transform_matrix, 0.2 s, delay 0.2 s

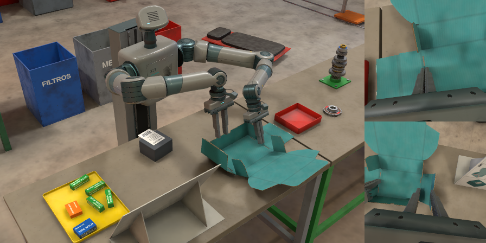R 648 -119 199, 20 -3 -98, -11 -99 1, 34. L 677 159 18, 36 -4 -93, -11 -99 0, 3. Base. Camera 1546 -1243 1266, -58 57 -57, 70 71 -1
right matrix: 0.974 -0.106 0.202 0.648 -0.101 -0.994 -0.033 -0.119 0.204 0.012 -0.979 0.199; gripper: 0.034
left matrix: 0.927 -0.107 0.359 0.677 -0.100 -0.994 -0.038 0.159 0.361 -0.001 -0.932 0.018; gripper: 0.003
base: 0.000 0.000 0.000

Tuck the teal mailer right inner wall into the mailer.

right matrix: 0.995 -0.094 0.014 0.704 -0.094 -0.996 0.007 -0.115 0.013 -0.009 -1.000 0.164; gripper: 0.030
left matrix: 0.928 -0.100 0.359 0.677 -0.098 -0.995 -0.024 0.159 0.359 -0.013 -0.933 0.011; gripper: 0.000
